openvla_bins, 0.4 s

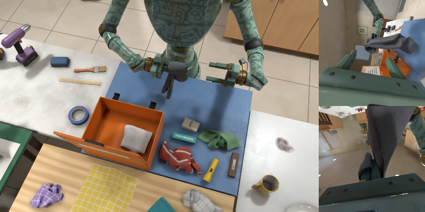R 88 -174 1282, 95 15 -26, 26 -83 49, 3. L 230 -155 1268, -97 -21 14, 0 55 83, 86. Base. Camera 1368, -2 -48 -88

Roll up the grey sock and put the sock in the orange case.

128 128 128 221 141 103 1 128 128 128 128 128 128 198 128 128 128
